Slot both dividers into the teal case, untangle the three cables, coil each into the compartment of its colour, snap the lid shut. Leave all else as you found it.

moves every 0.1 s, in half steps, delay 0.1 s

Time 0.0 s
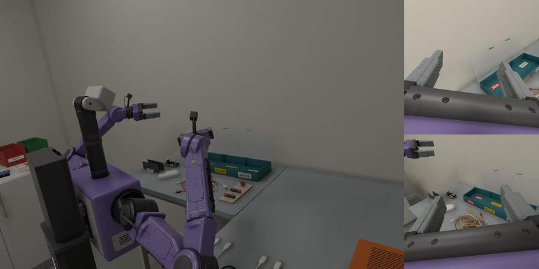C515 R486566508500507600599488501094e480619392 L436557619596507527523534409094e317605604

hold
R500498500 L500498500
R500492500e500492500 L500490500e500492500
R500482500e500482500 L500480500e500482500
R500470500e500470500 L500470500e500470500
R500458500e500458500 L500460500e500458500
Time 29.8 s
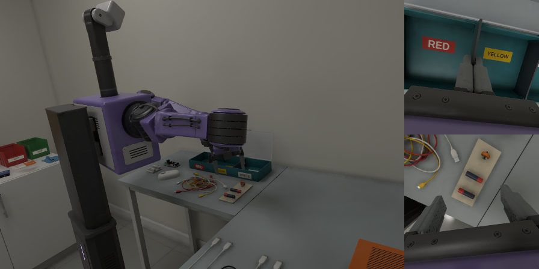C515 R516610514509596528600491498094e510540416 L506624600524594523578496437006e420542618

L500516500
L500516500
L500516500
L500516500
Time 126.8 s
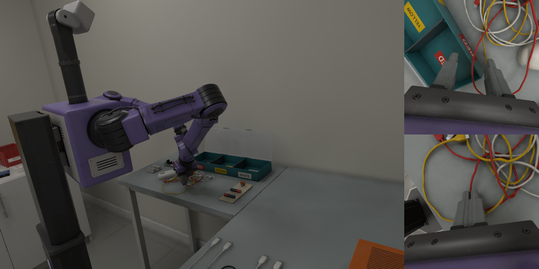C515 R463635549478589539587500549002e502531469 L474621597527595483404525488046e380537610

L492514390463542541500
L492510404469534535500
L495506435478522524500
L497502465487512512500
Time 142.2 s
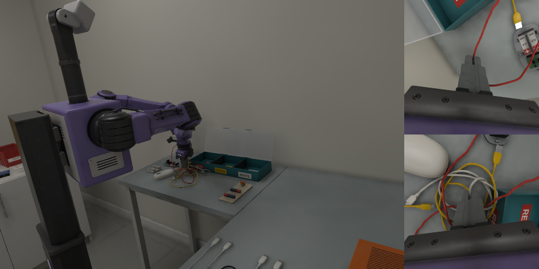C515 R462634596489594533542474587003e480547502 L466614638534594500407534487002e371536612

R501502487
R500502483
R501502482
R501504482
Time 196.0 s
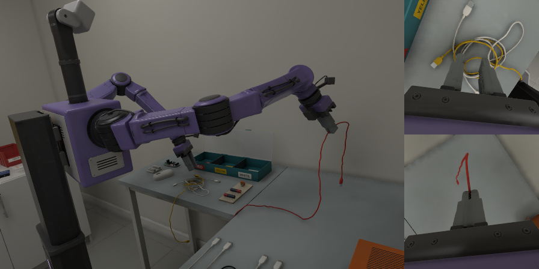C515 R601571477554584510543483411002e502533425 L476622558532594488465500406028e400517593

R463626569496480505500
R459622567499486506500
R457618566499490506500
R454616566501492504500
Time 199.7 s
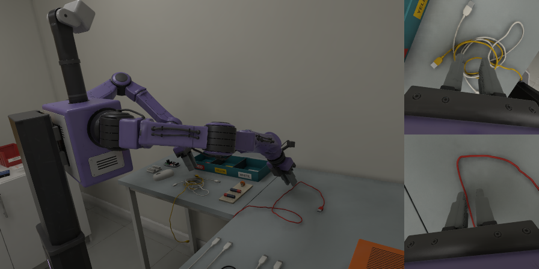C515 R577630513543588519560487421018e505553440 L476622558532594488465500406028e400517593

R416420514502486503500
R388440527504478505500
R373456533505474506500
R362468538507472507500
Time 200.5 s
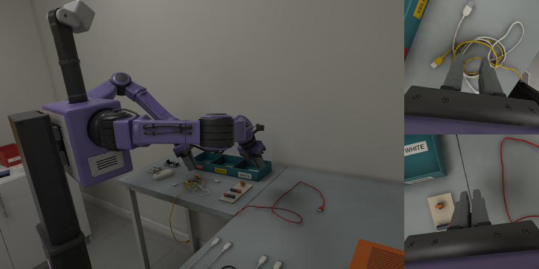C515 R545612520535588531575493434008e503544425 L476622558532594488465500406028e400517593

R355512536504476505500
R356524533504476505500
R357532532502478503500
R359538531501478504500
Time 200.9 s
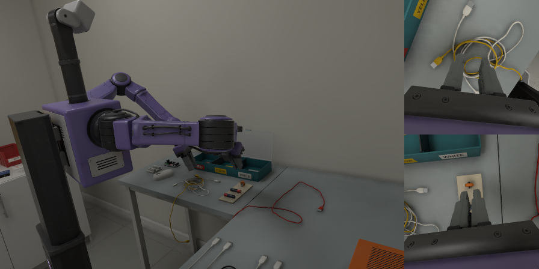C515 R523613526529588537583496445008e502545424 L476622558532594488465500406028e400517594

R361540529501478504500
R361542529501478504500e508528539
R362540528502478503500
R378536527502480503500
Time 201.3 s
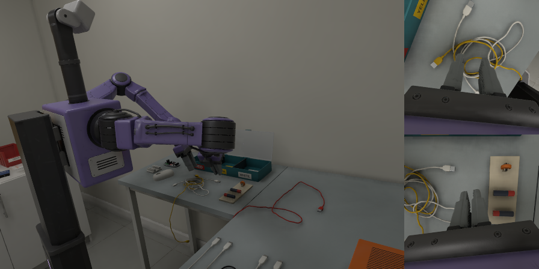C515 R501620531522589540589498455008e504548429 L476622558532594488465500406028e400517593

R398528522502484503500
R429520515
R460510507501494502500
R482506503
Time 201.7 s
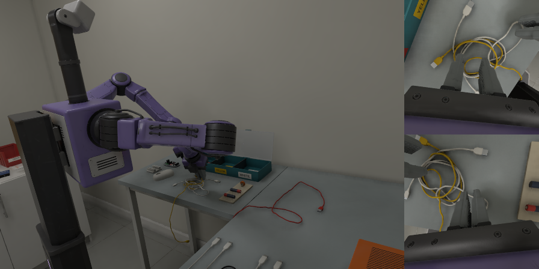C515 R485624535517589543593500463008e505552436 L476622558532594488465500406028e400517593

hold
hold
R500500500
R500500500500498500500 L498500501500502500500
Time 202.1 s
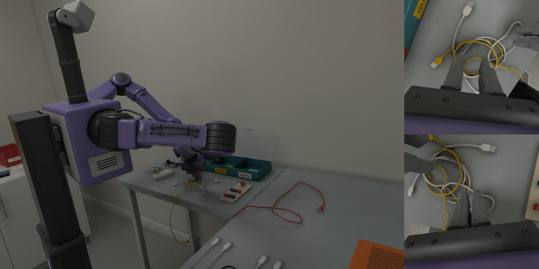C515 R482625535516588544593500464008e505553437 L476622558532594488465500406028e400517593

R505504494498482501500 L484502509500510500500
R511510487497462500500 L464506519500520500485
R515514484496442501500 L448510523502536499500
R514516482496430501540 L437514519503550498500
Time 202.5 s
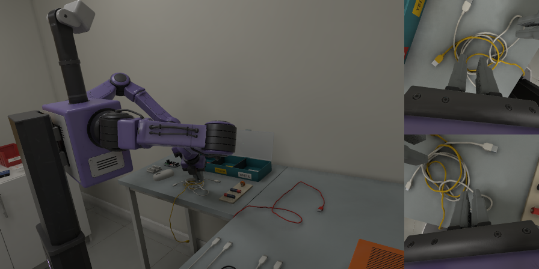C515 R483626534511589544597500475008e504552435 L473622560532594486460500409013e398517595

R509510486494426499540 L444514504508562497500
R505504489494424499540e500486493 L455512488512570496500
R498498494493422497523 L469510471515576494500
R493496497492422499500 L476508460517578493500
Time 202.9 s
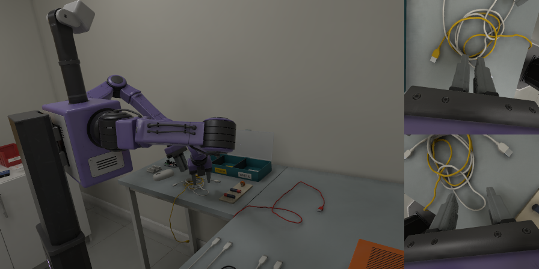C515 R484628532495591542599499514063e504549432 L464624560528594481432505426013e392519601

R490492500492422499500 L482508454517578493500e516500491
R487492502492426499500 L483506453516576491500e519500489
R491492501494444499500 L487506462513558493500e519496486
R493496500497464500500 L491504477506536495500e510500493
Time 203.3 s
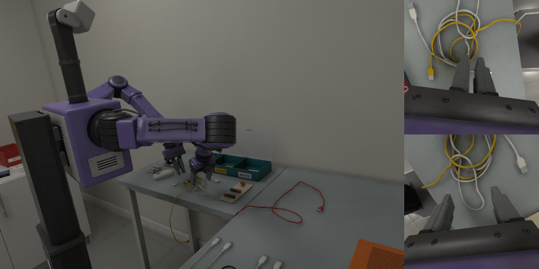C515 R483627532480592533586500552064e505547435 L461626553524595478409514461013e393520600

Le505500496
hold
L500498500
hold
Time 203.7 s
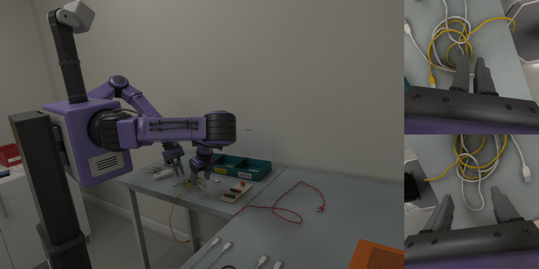C515 R483627532477593530579500561064e505546438 L461626551523595478406516471013e395519599

hold
hold
R498520501499502498500 L502520499
R497538502 L503540498501500502500
R496552505 L503554498
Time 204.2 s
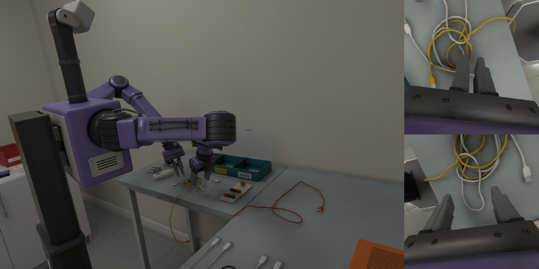C515 R482628532477593529579500561064e505546438 L461627552523595478406516471013e395520599

R497554507502502499500 L503556498
R496552505 L503552498
R495546504 L502546496
R496534501 L500534497
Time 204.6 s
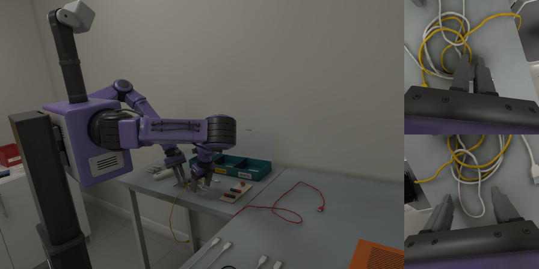C515 R482636533478593530580500560064e505549441 L462635551522595478405515471013e399525598

hold
hold
hold
hold
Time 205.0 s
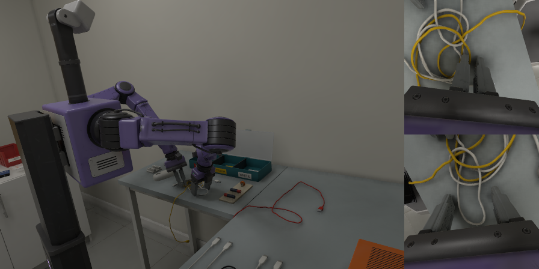C515 R482639533478593530580500560064e505551442 L462639551522595478405515471013e400527597

R500500500500500500460 L500500500500500500487
R500500500500500500460
R500500500500500500460
R501500502500500500490
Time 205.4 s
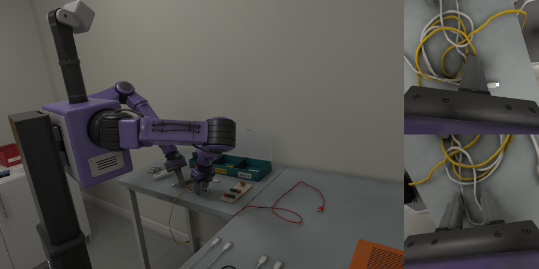C515 R482639533478593530580500560023e505551442 L462639551522595478405515471000e400527597

R500500503500500500490
R500500503500500500490
R498500501500500500494
R500500500500500500494
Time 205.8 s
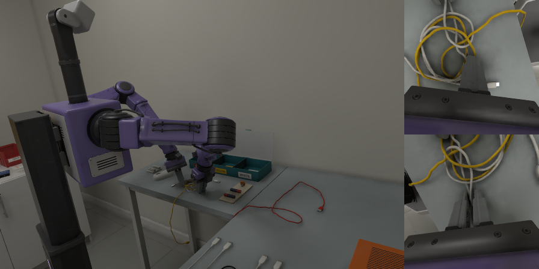C515 R482639533478593530580500560004e505551442 L462639551522595478405515471000e400527597

hold
hold
hold
hold
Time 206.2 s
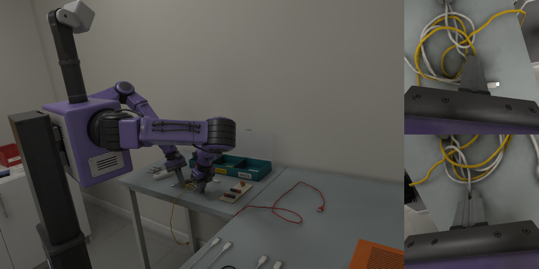C515 R482639533478593530580500560003e505551442 L462639551522595478405515471000e400527597

hold
hold
hold
hold
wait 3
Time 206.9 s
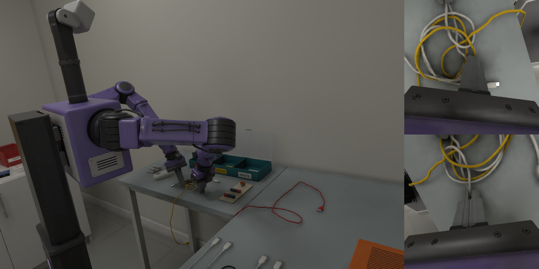C515 R482639533478593530580500560003e505551442 L462639551522595478405515471000e400527597

hold
hold
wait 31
L500500500500500500520
hold
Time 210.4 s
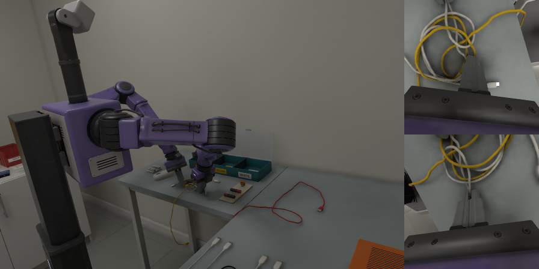C515 R482639533478593530580500560003e505551442 L462639551522595478405515471000e400527597

hold
hold
L498496501
L496484501
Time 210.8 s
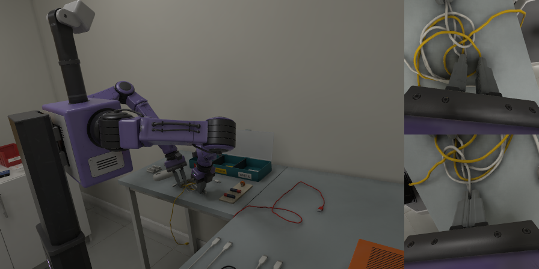C515 R482639533478593530580500560003e505551442 L462639551522595478405515471020e400527597

L493472500
L493464500
L492468499
hold
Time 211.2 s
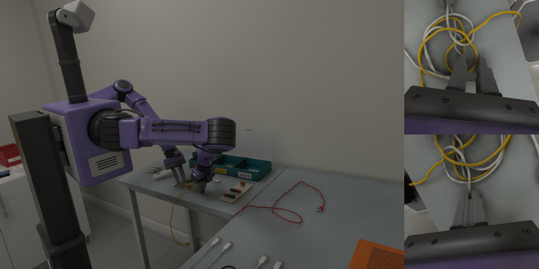C515 R482639533478593530580500560003e505551442 L461635551522595478406515471020e399525598

hold
hold
hold
L496510498498502511495
L493520493497504520500
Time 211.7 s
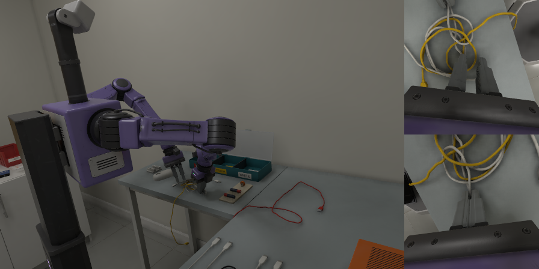C515 R482639533478593530580500560003e505551442 L460633551522595478405515471020e397523598

L493534490497506520500
L495538494498504514500
L498532497
hold
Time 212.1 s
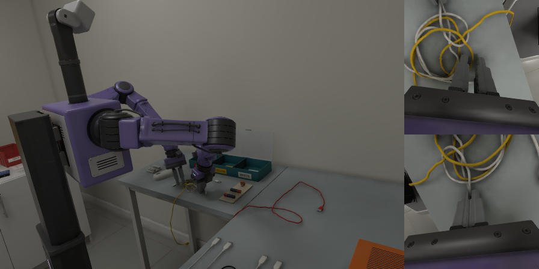C515 R482639533478593530580500560003e505551442 L459637550513596477404506473015e400528598

hold
hold
hold
L500500500500500500485
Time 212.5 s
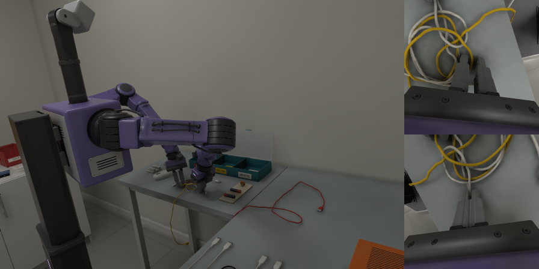C515 R482639533478593530580500560003e505551442 L459639550512596476404505473015e401530597

hold
hold
hold
hold
